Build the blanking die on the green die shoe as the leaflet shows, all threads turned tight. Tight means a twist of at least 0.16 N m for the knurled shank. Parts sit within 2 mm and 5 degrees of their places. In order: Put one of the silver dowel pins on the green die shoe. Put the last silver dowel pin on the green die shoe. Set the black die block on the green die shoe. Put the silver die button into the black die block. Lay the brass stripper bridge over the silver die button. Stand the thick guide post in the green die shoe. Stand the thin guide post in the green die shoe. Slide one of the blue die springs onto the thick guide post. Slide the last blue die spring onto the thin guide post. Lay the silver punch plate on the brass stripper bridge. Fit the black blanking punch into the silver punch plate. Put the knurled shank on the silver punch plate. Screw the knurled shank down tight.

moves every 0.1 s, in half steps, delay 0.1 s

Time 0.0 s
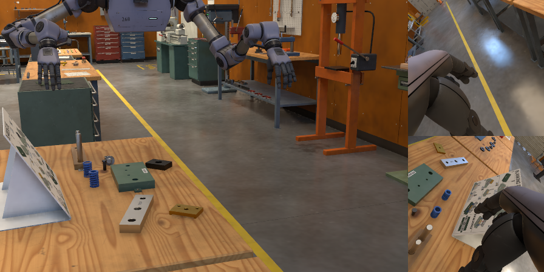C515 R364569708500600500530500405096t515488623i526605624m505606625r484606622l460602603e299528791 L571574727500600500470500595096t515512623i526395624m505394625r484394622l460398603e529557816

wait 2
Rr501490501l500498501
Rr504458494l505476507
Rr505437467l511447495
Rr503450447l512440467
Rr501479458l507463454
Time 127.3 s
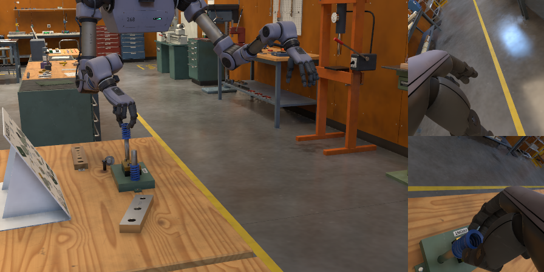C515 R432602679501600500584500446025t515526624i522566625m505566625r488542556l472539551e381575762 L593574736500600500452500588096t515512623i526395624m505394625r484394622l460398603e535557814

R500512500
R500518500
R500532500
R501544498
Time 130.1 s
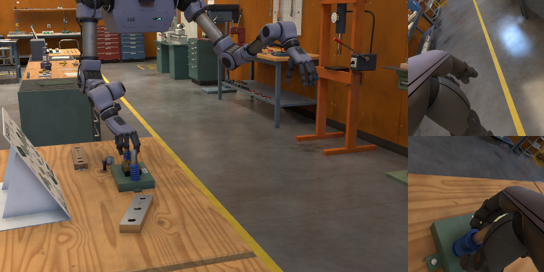C515 R432628679501600501584500446043t515517624i523576625m505576625r489540565l473537558e383576765 L593574736500600500452500588096t515512623i526395624m505394625r484394622l460398603e535557814

R500498500
R500490500l500500501
R500478500
R498460499
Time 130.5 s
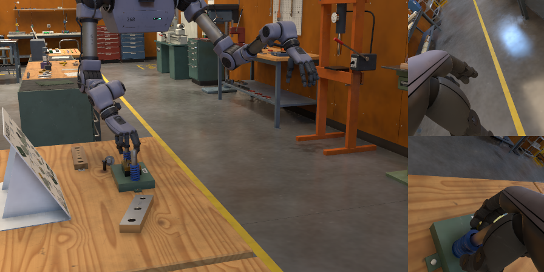C515 R432626679501600501584500446044t515517624i523576625m505576625r489540566l473537559e382576765 L593574736500600500452500588096t515512623i526395624m505394625r484394622l460398603e535557814

R498444499
R500434500
R501434498
R501440498
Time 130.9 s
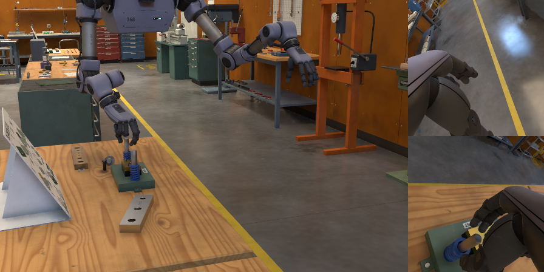C515 R432613679501600500584499446044t515517624i523576625m505576625r489540566l473537560e382575765 L593574736500600500452500588096t515512623i526395624m505394625r484394622l460398603e535557814

R500448500
R499464502
R500484500
hold
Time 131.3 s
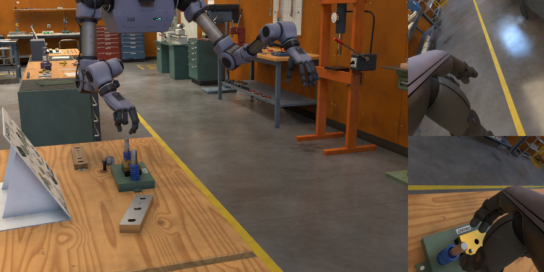C515 R432606679501600500584500446044t515517624i523576625m505576625r489540566l473537560e381575763 L593574736500600500452500588096t515512623i526395624m505394625r484394622l460398603e535557814

hold
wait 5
B502498503
B508491512
R500500500 B517481525
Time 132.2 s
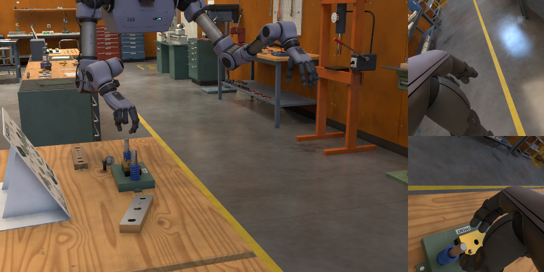C515 R432606679501600501585500447044t515517624i523576625m505576625r489540566l473537560e381575761 L594574736500600500451500587096t515512623i526395624m505394625r484394622l460398603e534557814

B526471538
B534463549
B540457556
B545452563
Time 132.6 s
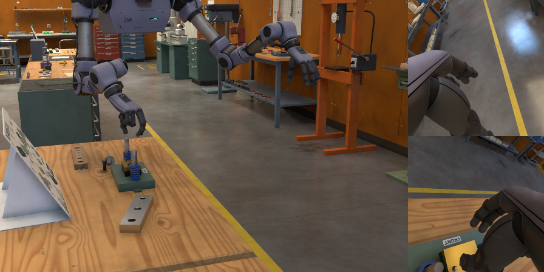C515 R443606664501600501590500457044t515517624i523576625m505576625r489540566l473537560e383575737 L596574740500600500442500581096t515512623i526395624m505394625r484394622l460398603e528557810

B546451565
B545452564
B541456559
B537460554
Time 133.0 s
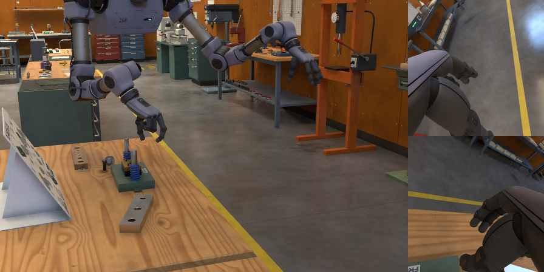C515 R462606643500600501597500474044t515517624i523576625m505576625r489540566l473537560e391575704 L600574745500600500428500569096t515512623i526395624m505394625r484394622l460398603e519557802

B530468544
B522476532
B512486519
hold
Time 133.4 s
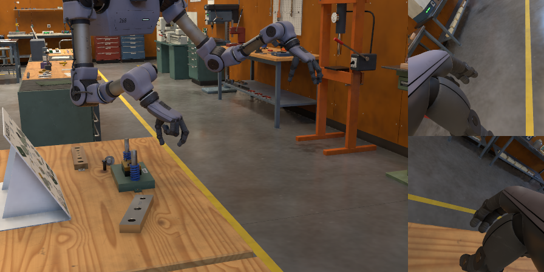C515 R477606631500600501599500486044t515517624i523576625m505576625r489540566l473537560e397575686 L602574749500600500420500560096t515512623i526395624m505394625r484394622l460398603e515557797

hold
hold
hold
hold
